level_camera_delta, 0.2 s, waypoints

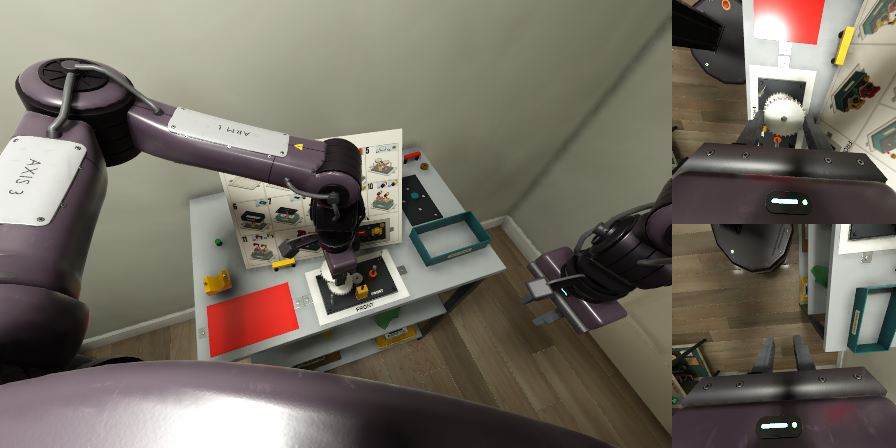R 345 498 160, 0 100 0, -31 0 95, 26. L -3 569 273, -1 100 0, -32 0 95, 55. Base. Head 9 56. Camera 688, 0 83 56, 100 0 0

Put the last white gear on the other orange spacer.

R500499500500500500500 L552501511500500499490 B500500500 E499500
